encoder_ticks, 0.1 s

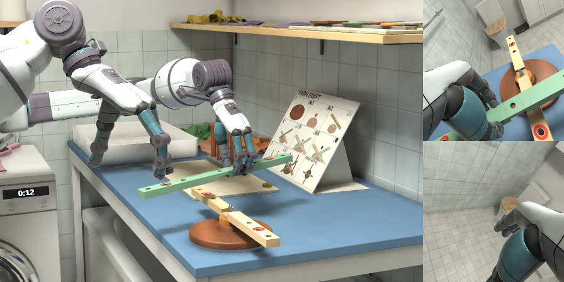R joints 133 84 -64 104 72 -96 43, 640 -609 291, 0 0 -100, 87 -49 0, 119, tips 21 -14 152, 30 130 154, 6 130 155. L joints 128 33 -78 91 88 -66 5, 828 -11 146, 1 1 -100, -59 81 0, 26, tips 21 -34 153, 29 -80 155, 5 -81 153. Torso joints 290. Camera 795 -1773 547, -1 98 -19, 100 1 -1
3561,3008,1323,3236,2862,952,2533,119,21,-14,152,30,130,154,6,130,155,3503,2419,1156,3079,3053,1295,2100,26,21,-34,153,29,-80,155,5,-81,153,290

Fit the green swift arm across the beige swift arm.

3564,3008,1326,3235,2863,949,2532,119,21,-14,152,30,130,154,6,130,155,3509,2351,1160,3009,3096,1297,2013,11,25,-68,141,29,-56,147,6,-72,150,287
